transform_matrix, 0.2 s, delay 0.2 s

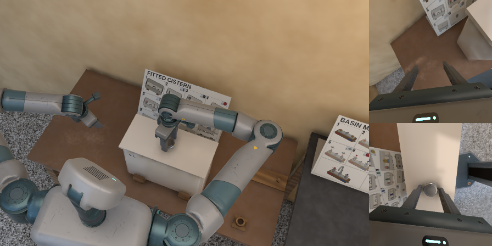R 496 -107 300, -1 0 -100, -95 32 1, 58. L 552 239 269, 38 0 -92, -52 -83 -22, 83. Base. Camera -211 -263 1643, 52 7 -85, 20 -98 4
right matrix: -0.322 -0.947 -0.005 0.496 -0.947 0.322 0.004 -0.107 -0.002 0.006 -1.000 0.300; gripper: 0.058
left matrix: 0.765 -0.517 0.384 0.552 -0.560 -0.828 0.000 0.239 0.318 -0.216 -0.923 0.269; gripper: 0.083
base: 0.000 0.000 0.000

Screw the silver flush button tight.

right matrix: -0.853 -0.523 0.006 0.495 -0.523 0.853 0.000 -0.107 -0.005 -0.003 -1.000 0.299; gripper: 0.045
left matrix: 0.765 -0.517 0.384 0.552 -0.560 -0.828 0.001 0.239 0.317 -0.216 -0.923 0.269
